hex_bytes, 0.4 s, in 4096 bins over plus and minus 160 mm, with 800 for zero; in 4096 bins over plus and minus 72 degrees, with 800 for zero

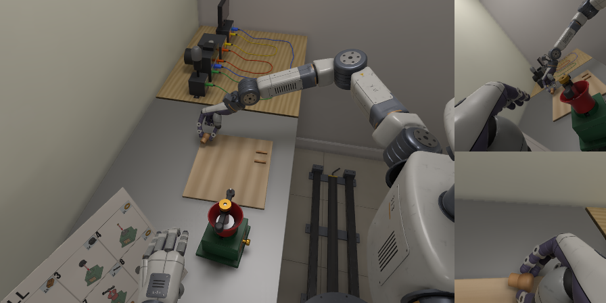R -77 791 844, -27 87 -42, -84 0 54, 23, tips 14 25 124, 24 61 126, 6 65 125, -10 40 66, -22 40 59. L -97 632 290, 3 82 57, -5 57 -82, 96, tips 15 12 123, 21 -106 124, 4 -106 125, -13 -107 122, -28 -104 102. Base. Camera 835, 0 72 69, 100 0 0

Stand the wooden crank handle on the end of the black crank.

8717A47DC8047D37F2F0380A87D7D97F97B27EB8007C97EE8017FF7C77FC8017D5800800800800800800000800800800800800800800800800800800800800800800800800800
